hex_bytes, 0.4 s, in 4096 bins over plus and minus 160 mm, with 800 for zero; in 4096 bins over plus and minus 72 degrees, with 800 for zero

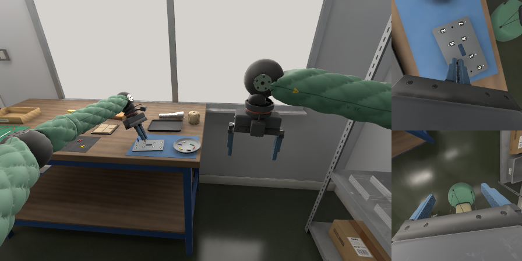R 158 321 462, 0 100 0, 98 0 -19, 110. L -269 517 885, 42 86 -28, -54 0 -84, 4. Camera 551, 0 47 88, 100 0 0

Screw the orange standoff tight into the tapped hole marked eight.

8058158047FE8028060008037F38097FA806806D33
